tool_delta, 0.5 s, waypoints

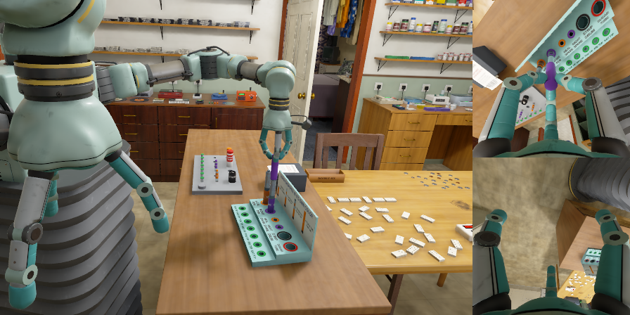R -155 212 288, 0 100 0, 17 0 99, 142, tips 0 -82 147, 71 41 147, -71 41 147. L 137 363 921, 3 100 -2, -4 -2 -100, 15, tips 0 16 145, 14 -8 145, -13 -8 144. Base. Camera 592, 2 37 93, 100 -4 0

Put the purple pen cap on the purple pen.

R500500500500500500500 L500499549500500500485t500480489i474516480m525514482 B500499500
